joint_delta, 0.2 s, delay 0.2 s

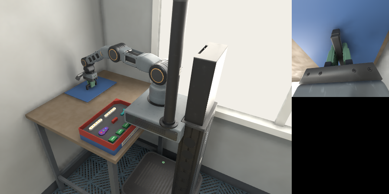R joints 8 78 42 0 60 83, 676 -82 852, 0 0 -100, 100 -1 0, 16. Torso joints 587. Base. Camera -320 856 1606, 41 -73 -55, -87 -50 1

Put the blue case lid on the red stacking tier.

R494426585500490505484
